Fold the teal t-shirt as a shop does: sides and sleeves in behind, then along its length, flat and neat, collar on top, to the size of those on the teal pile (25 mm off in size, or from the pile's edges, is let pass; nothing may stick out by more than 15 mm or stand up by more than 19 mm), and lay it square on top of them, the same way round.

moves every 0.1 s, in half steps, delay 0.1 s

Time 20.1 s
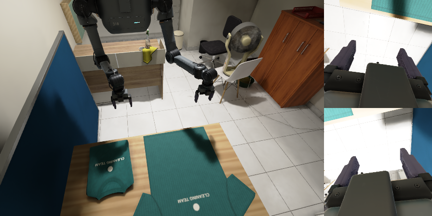C548 R435694427500600500402500482094e392656504 L573696444500600500402500482094e522652518

hold
B501503500
B502512500
B504523500
B507535500
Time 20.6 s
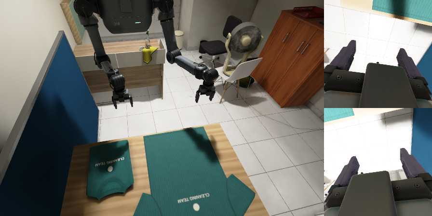C548 R438694427500600500402500482094e394656504 L576697444500600500402500482094e524652518

B509545500
B510552500
B511557500
B511561500
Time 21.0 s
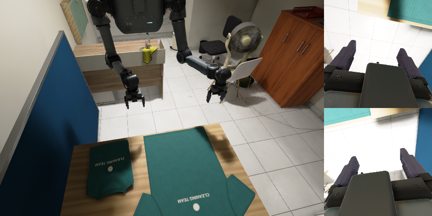C548 R460694427500600500402500482094e413656504 L598697444500600500402500482094e543652518

B512563500
B512562500
B511558500
B510552500
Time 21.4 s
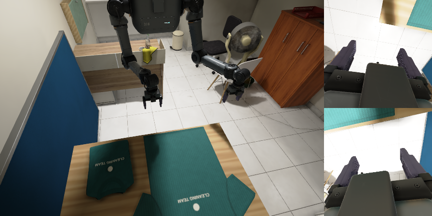C548 R488694427500600500402500482094e441656504 L626696443500600500402500482094e571652517

B508545500
B507537500
B505526500
B503514500
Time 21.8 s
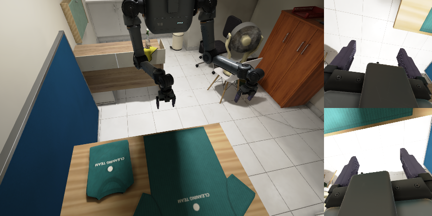C548 R508694427500600500402500482094e462656504 L646696444500600500402500482094e592652517

hold
hold
hold
hold
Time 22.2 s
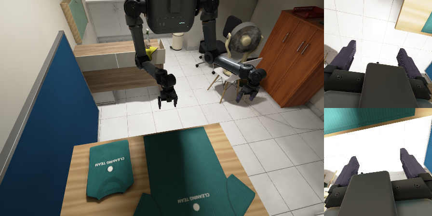C548 R509694427500600500402500482094e466656504 L647697443500600500402500482094e596652517

hold
hold
R498500498 L491500498
R497500496 L483500495
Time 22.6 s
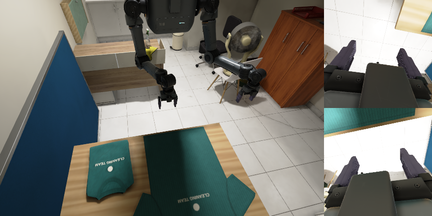C548 R509694427500600500402500482094e466656504 L647696443500600500402500482094e596652517

hold
L496500499
R500500500500500500496 L500500500500500500496e509498504
R495500497 L483500495
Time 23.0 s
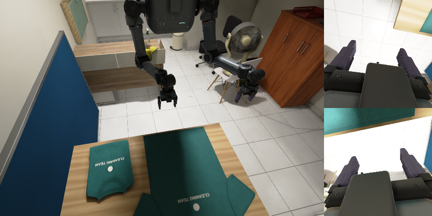C548 R509694426500600500402500482094e466656504 L645696443500600500402500482094e595652518

R493502493 L460500492
R493502493 L462500492
R495500497 Le509500502
L500498498
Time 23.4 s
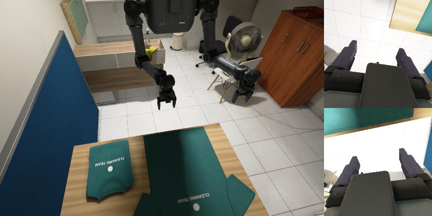C548 R508694425500600500402500482090e466656503 L638697441500600500402500482090e594653519

Le514496497
R498500498500500500495 L487500498500500500495
R492500491 L457500490
R487500488 L438500486
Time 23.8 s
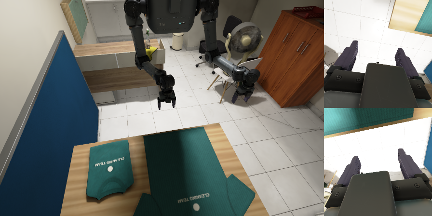C548 R508694425500600500402500482085e466656503 L637696441500600500402500482085e597653519

R490500492 L457500488e498500500
Le509496496
R502502500500500500495 L498500500500500500495
R493502495 L470500494e507496494
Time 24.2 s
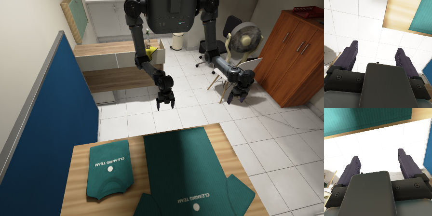C548 R506694423500600500402500482080e466656503 L629696439500600500402500482080e596653519

R485502489 L463500491e507496494
R487500488
hold
hold
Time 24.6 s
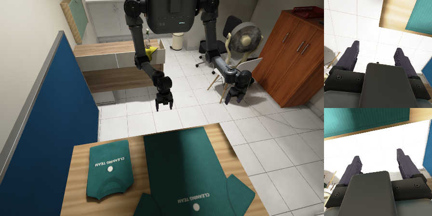C548 R504694422500600500402500482080e465656502 L624696438500600500402500482080e597652519

L498500500
hold
R500502500 L496508499
R498504498500500500497 L493516497500500500495
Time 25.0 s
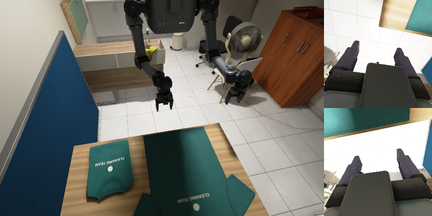C548 R504694422500600500402500482080e465656502 L624696438500600500402500482080e597652519

R495508495 L487530495
R493512493 L482542491500500500490
R490514492500500500497 L471546490
R488518490500500500493 L463542489500500500487
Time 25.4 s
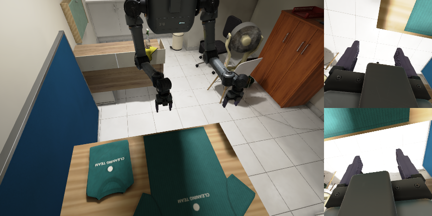C548 R503697421500600500402500482074e465656502 L621704437500600500402500482075e593653518

R489518488 L457530488
R489518488498500500497 L452516487500500500497
R490518490 L448510486
R488520490500500500496 L442510485500500500497
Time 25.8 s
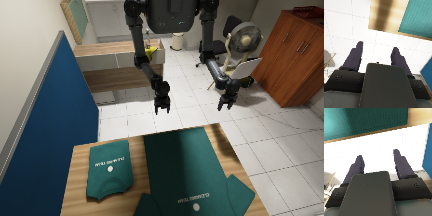C548 R500701418500600500402500482067e465656501 L611710434500600500402500482064e586653516

R487520488 L438510486
R489518488500500500497 L436508485500500500497
R490518490 L432506485
R488518490500500500496 L429506484500502502497
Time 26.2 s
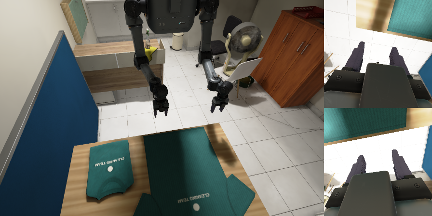C548 R498705416500600500402500482060e464655500 L597712431500600500402500482058e582653515

R487518488 L425504485
R487518488498500500497 L421504483500500500497
R490520490 L419502482
R490520490 L417502482
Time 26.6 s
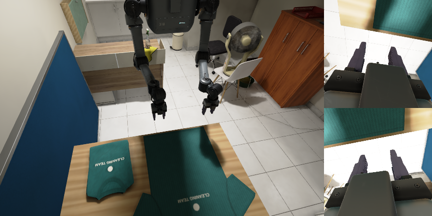C548 R495709413500600500402500482053e464655499 L579713428500600500402500482052e576653513

R490514490 L425500485
R491512494500500500497 L436500488e467490480
R495510495 L453500491
R497506496 L470500494500500500497
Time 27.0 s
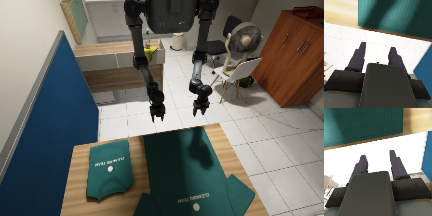C548 R493713412500600500402500482050e463655497 L564713425500600500402500482052e569651509

R500502498 L487500498500500500497
L496500499
L500500498500500500497
L500500500500500500497
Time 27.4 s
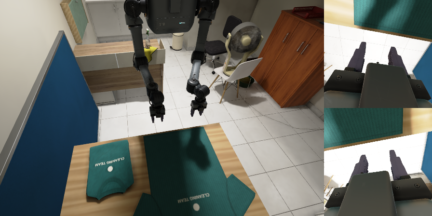C548 R493713411500600500402500482050e463655497 L561713424500600500402500482052e567650507

hold
hold
L500500500500500500497
hold
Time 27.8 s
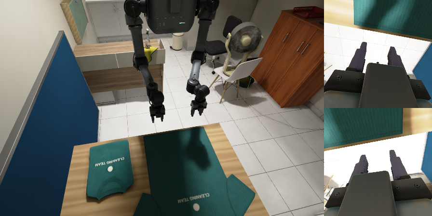C548 R493713411500600500402500482050e463655497 L561713424500600500402500482049e567650507

hold
R500502500 L500502500
R500510500e500510500 L500510500e500510502
R500522500e500524500 L500522500e500524502
R500534500e500536500 L500534500e500536500
R500544500e500540500 L500544500e496540501
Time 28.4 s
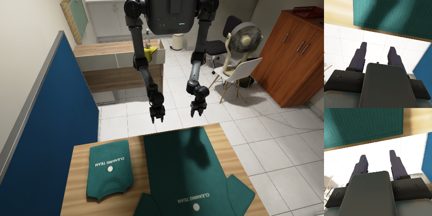C548 R493716411500600500402500482050e463657497 L561716424500600500402500482049e567652508

R500550500e500540500 L500550500e492540502
R500546500e500540500 L500546500e496540501
R500540500e500540500 L502540500e500540500
R500538500e500540500 L502538500e500540500
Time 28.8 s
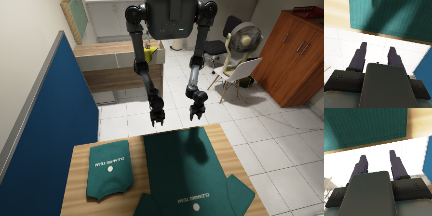C548 R493726411500600500402500482050e463666497 L561726424500600500402500482049e566661508

R500538500e500540500 L500540500e498540500
R498540500e500540500 L500540500e498540502
R500536500e500540500 L500536500e500540502
R500540500e500540500 L500540500e498540500
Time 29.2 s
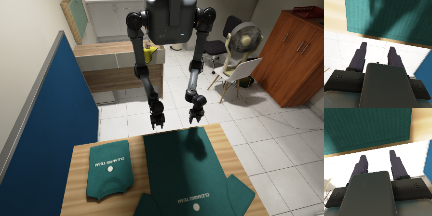C548 R492735411500600500402500482050e463675497 L561735424500600500402500482049e566670508

R500540500e500540500 L500540500e498540500
R500538500e500540500 L500538500e500540502
R500538500e500540500 L500538500e500540502
R500538500e500540500 L500538500e500540500
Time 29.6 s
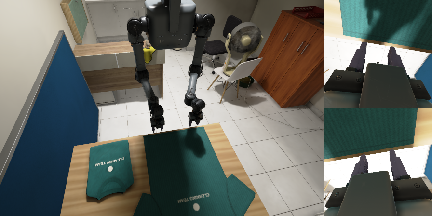C548 R493744411500600500402500482050e463684497 L561744424500600500402500482049e566679508

R500538500e500540500 L500538500e500540500
R500532500e500540500 L500532500e504542501
R500520500e500534500 L500520500e508534500
R500508500 L502508500
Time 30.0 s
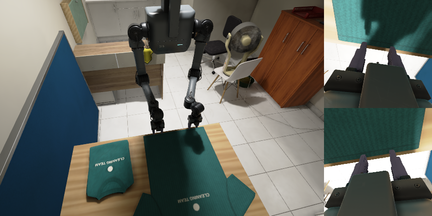C548 R493752411500600500402500482050e463693497 L561752424500600500402500482049e566688508

hold
hold
L498502500
hold
